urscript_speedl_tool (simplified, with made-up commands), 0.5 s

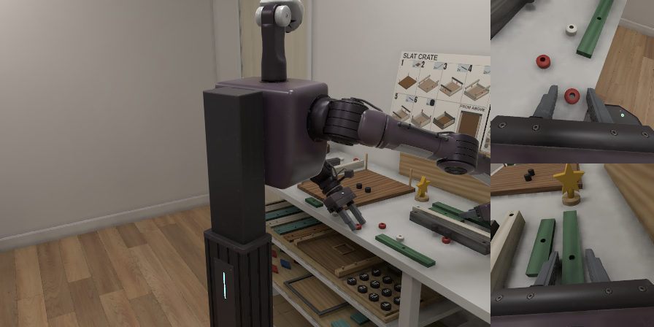R 720 651 1398, -42 48 77, 88 0 48, 40. L 339 650 1348, 51 71 -48, -68 0 -73, 44. Base. Camera 668, -1 30 95, 100 4 0

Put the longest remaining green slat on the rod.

right: speedl(in_tool([-0.001, 0.001, 0.001, 0.00, 0.00, 0.00]), a=5)
right: rq_move(250)
left: speedl(in_tool([0.000, 0.000, -0.001, 0.00, 0.00, 0.00]), a=5)
left: rq_move(246)
set_base([0.000, 0.000, 0.000])
